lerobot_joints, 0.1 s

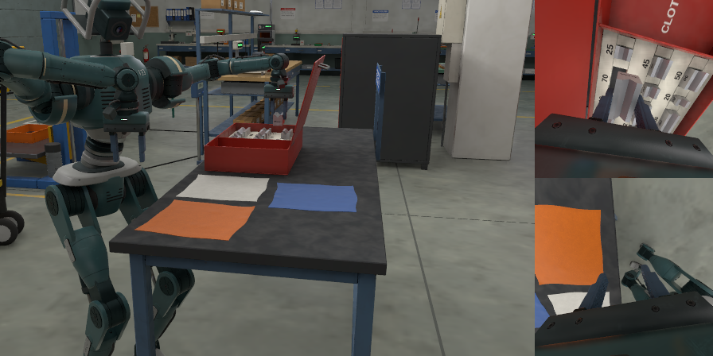R joints 121 47 -113 127 -72 79 -56, 344 -162 161, 0 0 -100, -76 -65 0, 59. L joints 80 112 -73 98 95 -97 -73, 239 614 165, 1 0 -100, -86 -51 -1, 36. Torso joints 386. Base. Camera 1499 -964 503, -62 74 -28, 77 64 1
{"right_j1.pos": 121.5, "right_j2.pos": 46.6, "right_j3.pos": -112.7, "right_j4.pos": 127.1, "right_j5.pos": -72.0, "right_j6.pos": 78.5, "right_j7.pos": -55.9, "right_grip.pos": 54, "left_j1.pos": 79.9, "left_j2.pos": 112.2, "left_j3.pos": -72.9, "left_j4.pos": 97.9, "left_j5.pos": 94.7, "left_j6.pos": -96.6, "left_j7.pos": -72.8, "left_grip.pos": 32, "t1.pos": 386.3, "forward.pos": 0.0, "left.pos": 0.0, "turn_left.pos": 0.0}

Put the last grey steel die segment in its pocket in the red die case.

{"right_j1.pos": 121.5, "right_j2.pos": 46.8, "right_j3.pos": -112.7, "right_j4.pos": 127.2, "right_j5.pos": -72.1, "right_j6.pos": 78.5, "right_j7.pos": -56.0, "right_grip.pos": 54, "left_j1.pos": 78.5, "left_j2.pos": 111.6, "left_j3.pos": -77.2, "left_j4.pos": 95.2, "left_j5.pos": 93.9, "left_j6.pos": -91.3, "left_j7.pos": -75.6, "left_grip.pos": 0, "t1.pos": 386.5, "forward.pos": 0.1, "left.pos": 0.1, "turn_left.pos": 0.0}
